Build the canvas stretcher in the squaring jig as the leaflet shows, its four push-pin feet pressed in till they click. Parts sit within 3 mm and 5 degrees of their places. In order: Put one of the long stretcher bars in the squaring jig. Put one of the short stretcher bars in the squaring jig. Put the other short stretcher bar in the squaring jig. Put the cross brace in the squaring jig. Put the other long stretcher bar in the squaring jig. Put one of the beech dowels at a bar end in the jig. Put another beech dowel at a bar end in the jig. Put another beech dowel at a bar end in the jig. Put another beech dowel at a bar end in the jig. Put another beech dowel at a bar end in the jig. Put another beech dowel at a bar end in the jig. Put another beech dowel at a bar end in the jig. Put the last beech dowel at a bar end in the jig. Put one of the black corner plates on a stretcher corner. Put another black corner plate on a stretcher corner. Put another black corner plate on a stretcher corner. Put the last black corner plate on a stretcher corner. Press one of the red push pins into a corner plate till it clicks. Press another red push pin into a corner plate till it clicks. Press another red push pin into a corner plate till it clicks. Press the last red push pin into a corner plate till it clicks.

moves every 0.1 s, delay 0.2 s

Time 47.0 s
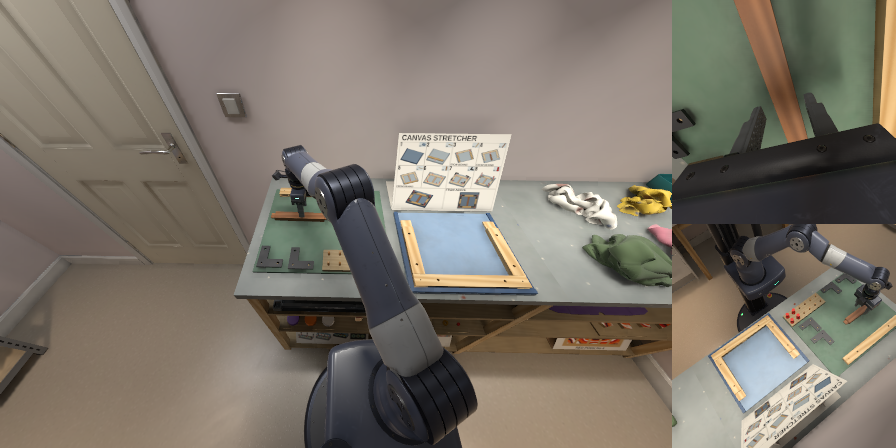C549 R469657401500600500504500600050e504572329

R502520499
R502518499
R501511499
R501505499
hold
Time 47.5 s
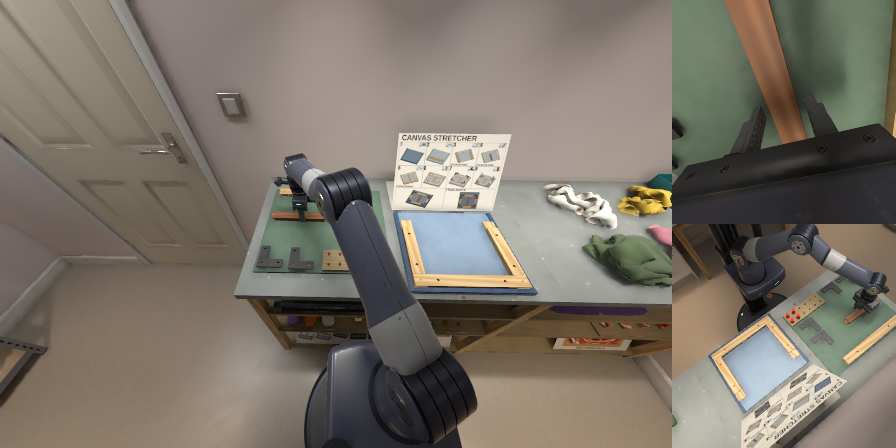C549 R469666401500600500504500600050e503575330

hold
R501499499500500500460
R501499499500500500460
R501499499500500500460
R501499499501500500465
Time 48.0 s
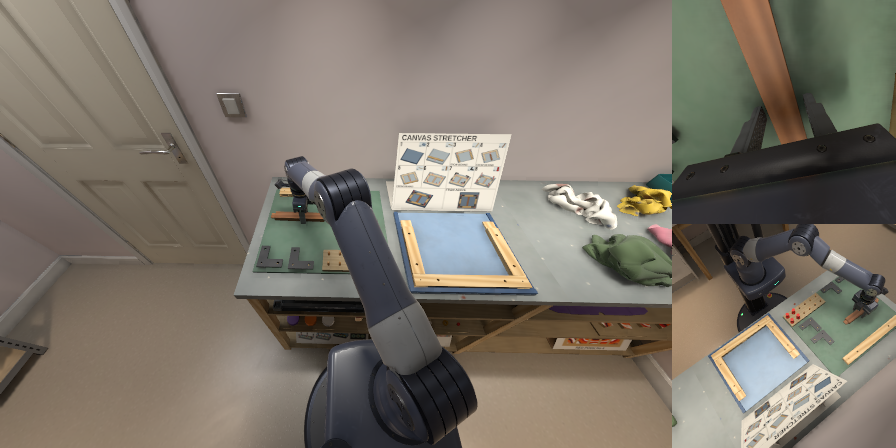C549 R469667401500600500504500600040e503576331

R501497499
R501487499
R502474499500501500500
R512465496500504500500
R524463493500507500500
